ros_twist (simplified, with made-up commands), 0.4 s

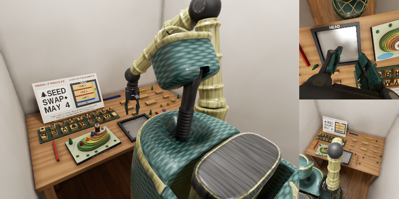R 553 -120 154, 0 1 -100, 46 89 1, 48. Base. Camera -219 348 740, 69 -54 -49, -59 -80 5

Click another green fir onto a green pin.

twist: {linear: {x: -0.043, y: -0.262, z: -0.047}, angular: {x: 0.00, y: 0.00, z: -1.10}}
gripper: {position: 0.048}
cmd_vel: {linear: {x: 0.000, y: 0.000}, angular: {z: 0.000}}
